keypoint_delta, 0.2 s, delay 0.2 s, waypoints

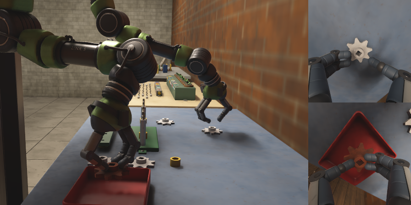R -83 260 619, 0 100 0, 69 0 72, 19, tips 0 -19 129, 12 17 130, -12 17 130. L 225 279 1124, 0 100 0, 94 0 35, 36, tips 0 27 130, 12 -26 131, -12 -26 131. Base. Camera 320, 0 18 98, 100 -2 0

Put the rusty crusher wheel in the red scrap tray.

R501522480511501511489501488t500505498i500494497m500493496 L500524499495500500504500502t500500500i500500500m500500500 B500500500
